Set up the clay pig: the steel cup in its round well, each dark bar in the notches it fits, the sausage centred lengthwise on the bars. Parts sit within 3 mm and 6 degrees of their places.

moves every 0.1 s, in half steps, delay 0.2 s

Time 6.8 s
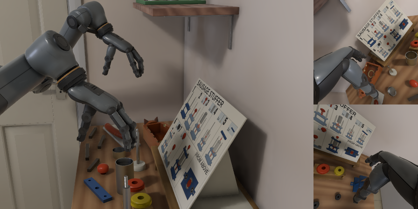C518 R470577427500600500598500478096t517487622i529606624m506607625r482607621e413549349 L469563538500600500402500522096t517513622i529394623m506393625r482393621e386577572

hold
L493508495
L484522487
L472540477
L461552469
L464550471
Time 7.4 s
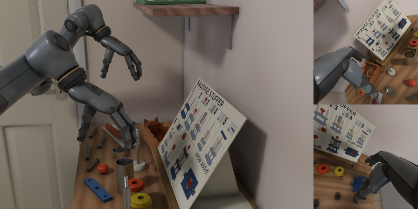C518 R470577427500600500598500478096t517487622i529606624m506607625r482607621e413549349 L467567536501600500402500522096t517513622i529394623m506393625r482393621e384579572

L477540482
L488526490
hold
hold
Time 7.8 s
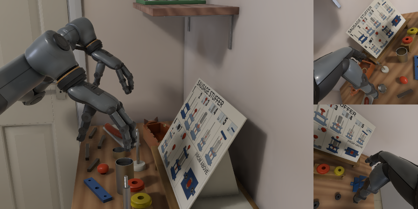C518 R470577427500600500598500478096t517487622i529606624m506607625r482607621e413549349 L460577531500600500402500522096t517513622i529394623m506393625r482393621e378588570

hold
hold
R500496500 L500496500
R500486500e500486500 L500486500e498486500
R500474500e500474500 L500474500e498472500
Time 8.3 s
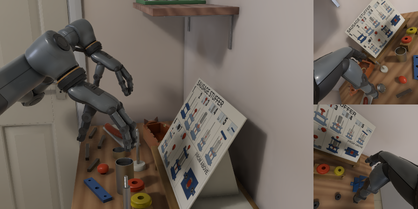C518 R470577427500600500598500478096t517487622i529606624m506607625r482607621e413549349 L460577531500600500403500522096t517513622i529394623m506393625r482393621e377589569

R498464500e500462500 L500464500e498462500
R498454500e500456500 L498454500e502456502
R500446500e500454502 L500446500e506452503
R500454500e500458500 L500454500e504458501
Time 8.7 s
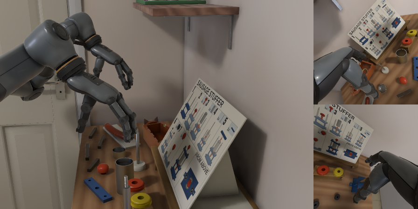C518 R470570427500600500598500478096t517487622i529606624m506607625r482607621e413543349 L460571531500600500403500522096t517513622i529394623m506393625r482393621e377584569

R500460500e500460500 L500460500e500460500
R500460498e500460500 L500462500e500460500
R500458498e500460500 L500460500e500460500
R500458500e500460500 L498458498e500460500
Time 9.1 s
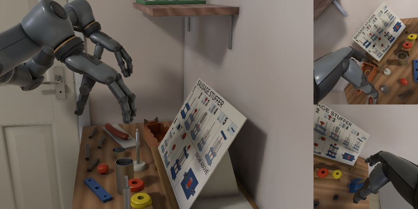C518 R470560427500600500598500478096t517487622i529606624m506607625r482607621e413534349 L460560531500600500402500522096t517513622i529394623m506393625r482393621e377574570

R498460500e500460500 L498458500e500460500
R498460500e500460500 L500460500e500460500
R500462500e500460500 L500462500e498462500
R500462500e500460500 L500462500e498462500
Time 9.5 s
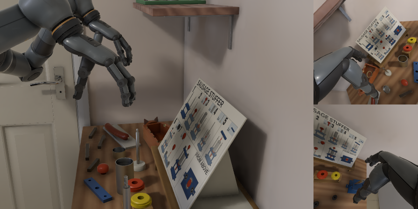C518 R470551427500600500598500478096t517487622i529606624m506607625r482607621e413525349 L460551531500600500403500522096t517513622i529394623m506393625r482393621e378565570

R500460500e500460500 L500460500e500460500
R500460500e500460500 L500460500e500460500
R500462500e500462500 L500464500e498462500
R500472500e500466498 L500472500e492468499
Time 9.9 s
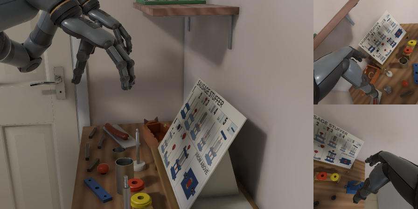C518 R470542427500600500598500478096t517487622i529606624m506607625r482607621e413516349 L460542531500600500403500522096t517513622i529394623m506393625r482393621e378556570

R500484500e500478498 L500484498e492478497
hold
hold
hold
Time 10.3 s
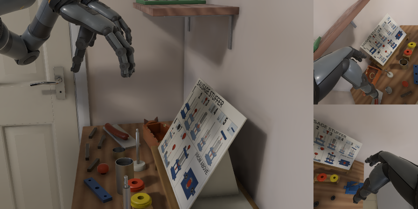C518 R470536427500600500598500478096t517487622i529606623m506607625r482607621e413509349 L460537531500600500403500522096t517513622i529394623m506393625r482393621e377549569

hold
hold
L498498502e493492505
Le478472512
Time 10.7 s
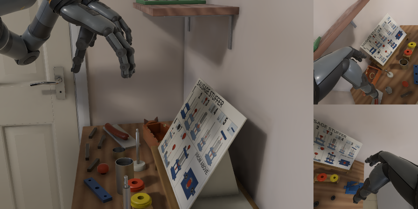C518 R470537427500600500598500478096t517487622i529606623m506607625r482607621e413509349 L461538531500600500403500522096t517513622i529394623m506393625r482393621e376549569

Le469458515
Le467452513
L500498502e468452511
Le470454509
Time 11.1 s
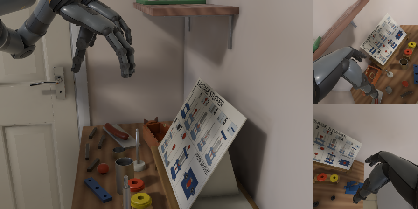C518 R470537427500600500598500478096t517487622i529606623m506607625r482607621e413509349 L460538531500600500403500522096t517513622i529394623m506393625r482393621e373544571

hold
hold
hold
L512514502t500499500i500501500m500501500r500501500e496492501
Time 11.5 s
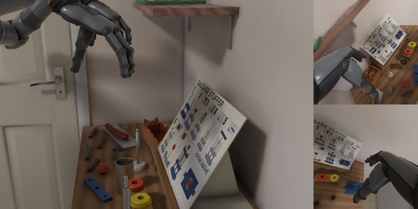C518 R470537427500600500598500478096t517487622i529606623m506607625r482607621e413509349 L460537531500600500403500522096t517513622i529394623m506393625r482393621e367535573

L526530504500498500500t500494502i499506501m500507500r501507500
L537558509500492500500t500489502i499511501m500512500r501512500
L543586512500488498500i499508501m500512500r501512500
L536606514500484498500t500494500i499506500m500505500r500505500
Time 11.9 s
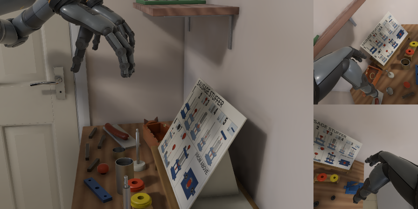C518 R470537427500600500598500478096t517487622i529606623m506607625r482607621e413509349 L464542532500600500402500521096t517510623i529398624m506397625r482397621e367534573

L526616515500480500500t500497499i500504500m500504500r500504500e486498500
L516620515500478500500t500497500
L507620516502476498500
L497620516500476498500t500491501i500506501m500504500
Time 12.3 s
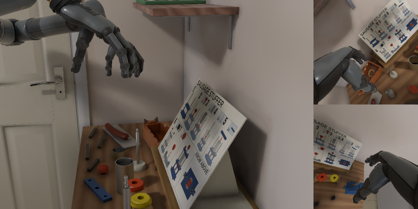C518 R470537427500600500598500478096t517487622i529606623m506607625r482607621e413509349 L472566535499600500400499508078t517501623i528407625m506406625r483406621e365533573

L491620515500476498500t500499500i500501500m500501500
L485620516500476498500e492536488
L481620515500476500500e488544486
L475618514500478500500m500499500e483558479
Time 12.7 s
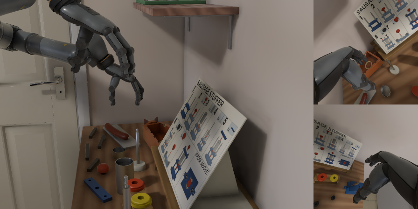C518 R470537427500600500598500478096t517487622i529606623m506607625r482607621e413509349 L471592539500600500401500489070t517496624i527410625m506409625r483408621e363538572

L471614513500480500500e476562473
L471602513500486500500
L474584510500490498500
L479562506500494498500
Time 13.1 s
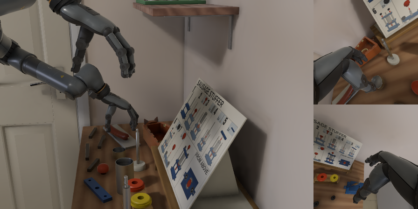C518 R470537427500600500598500478096t517487622i529606623m506607625r482607621e413509349 L466618542499600500404500474073t517498624i528409625m506408625r483408621e360549568

L485542505500496500500
L493520503
hold
hold
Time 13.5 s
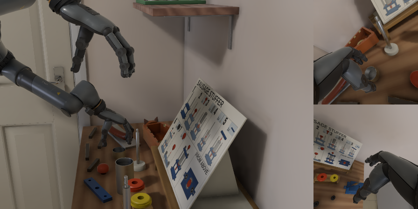C518 R470537427500600500598500478096t517487622i529606623m506607625r482607621e413509349 L462631544500600500405500469074t517498624i528409625m506408625r483408621e355557563

L500500500
L500502500t500498500i500503500m500503500r500503500
L504514503t500496500i500505500m500505500r500505500
L507526505m500505500
L505530505t500496500i500505500m500505500r500505500
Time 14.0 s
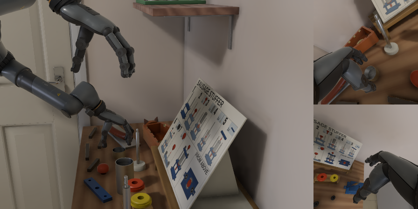C518 R470537427500600500598500478096t517487622i529606623m506607625r482607621e413509349 L462631544500600500405500469071t517498624i528410625m506409625r483409621e355558563

L502530502t500496500i500505500m500505500r500505500
L500522500t500496500i500505500m500505500r500505500
L498512500t500496500i500505500m500505500r500505500
L498504500t500496500i500505500m500505500r500505500
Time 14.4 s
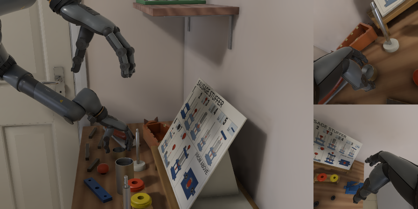C518 R470537427500600500598500478096t517487622i529606623m506607625r482607621e413509349 L463638545500600500405500469060t517493624i527416625m506416625r484415621e357561561

L500502500t500496500i500505500m500505500r500505500
Lt500496500i500505500m500505500r500505500
Lt500496500i500505500m500505500r500505500
Lt500496500i500505500m500505500r500505500
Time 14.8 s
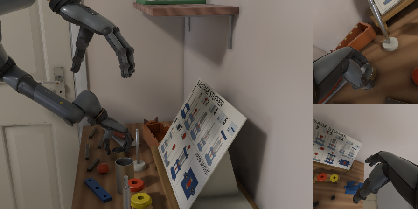C518 R470537427500600500598500478096t517487622i529606623m506607625r482607621e413509349 L463639545500600500405500469050t517488624i526422625m506422625r485421621e357562560

Lt499496500i500505500m500505500r500505500
Lt500499500i500501500m500501500r501506500
Lt500493499i500502499
Lt501488499i500504499m500502499
